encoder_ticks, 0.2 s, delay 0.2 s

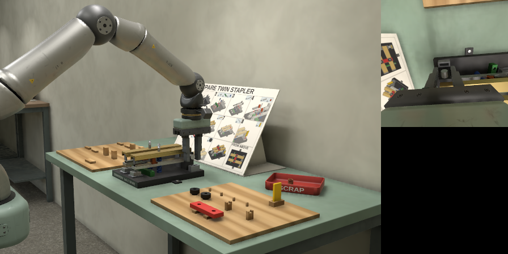R joints -1 47 6 76 -5 58 97, 664 48 63, 0 -1 -100, -100 -1 0, 30. Torso joints 486. Base. Camera -118 -1070 373, 56 81 -16, 82 -57 0
2036,2581,2113,2913,1987,2702,3156,30,486,0,0,2048

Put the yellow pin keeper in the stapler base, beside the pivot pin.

2056,2557,2112,2904,1992,2735,3132,39,486,0,0,2048
